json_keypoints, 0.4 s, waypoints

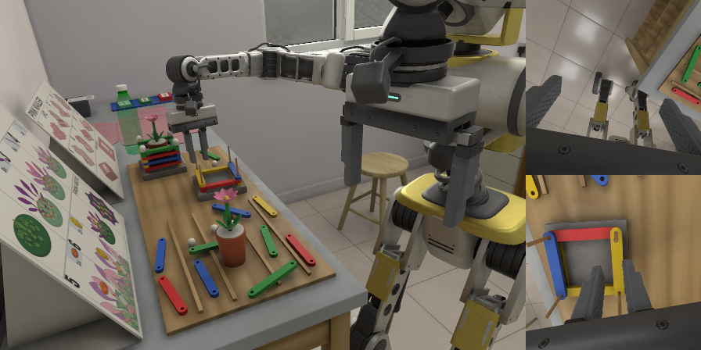R 370 -457 996, 3 11 -99, 98 -21 1, 21. L 446 139 1153, 0 0 -100, 0 -100 0, 110. Base. Camera 770 339 1355, -54 -72 -43, -78 62 -7
{"right": {"points": [366.2, -469.6, 1115.6, 349.8, -452.3, 996.2, 390.2, -461.0, 996.5]}, "left": {"points": [446.3, 139.4, 1272.6, 446.4, 74.4, 1152.6, 446.3, 204.4, 1152.7]}, "base": [0.0, 0.0, 0.000]}

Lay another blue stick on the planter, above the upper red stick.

{"right": {"points": [374.1, -360.6, 1119.1, 358.0, -381.8, 1000.2, 398.2, -371.8, 1000.2]}, "left": {"points": [446.7, 139.7, 1272.4, 446.7, 74.7, 1152.4, 446.6, 204.7, 1152.4]}, "base": [-0.1, 0.0, 0.000]}
